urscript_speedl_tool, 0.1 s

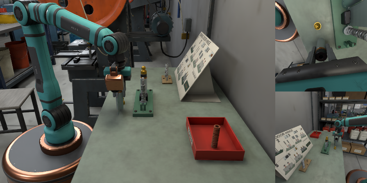R -92 414 871, 0 100 0, 100 0 -6, 32. Camera 498, -1 42 91, 100 2 0

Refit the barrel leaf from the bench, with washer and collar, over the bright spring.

speedl(in_tool([-0.001, 0.003, -0.013, 0.00, 0.00, 0.00]), a=5)
rq_move(255)
